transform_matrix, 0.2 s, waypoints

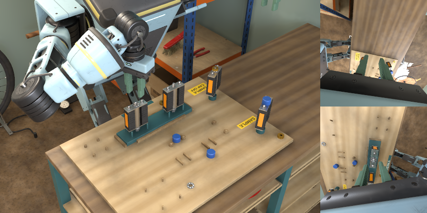R 381 -192 1029, 0 1 -100, -93 -36 0, 30. L 436 299 1177, 0 0 -100, 100 1 0, 32. Base. Camera 1187 -723 1762, -61 47 -64, 61 79 0
right matrix: 0.356 -0.935 -0.003 0.381 -0.934 -0.356 0.008 -0.192 -0.009 0.000 -1.000 1.029; gripper: 0.030
left matrix: -0.014 1.000 -0.001 0.436 1.000 0.014 -0.004 0.299 -0.004 -0.001 -1.000 1.177; gripper: 0.032
base: 0.000 0.000 0.000

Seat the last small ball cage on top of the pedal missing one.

right matrix: 0.208 -0.978 -0.003 0.439 -0.978 -0.208 0.008 -0.199 -0.009 0.001 -1.000 1.009; gripper: 0.033
left matrix: -0.009 1.000 0.008 0.436 1.000 0.009 0.001 0.299 0.001 0.008 -1.000 1.177; gripper: 0.033
